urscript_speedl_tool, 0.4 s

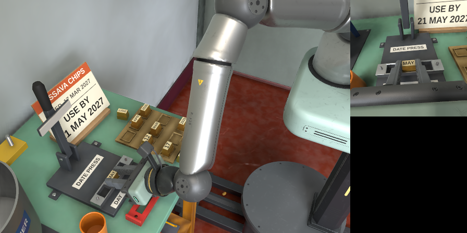R -140 722 489, -80 47 38, 43 0 90, 28. Camera 767, 0 72 69, 100 0 0

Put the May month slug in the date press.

speedl(in_tool([-0.004, 0.000, 0.002, -0.01, -0.01, -0.01]), a=5)
rq_move(163)
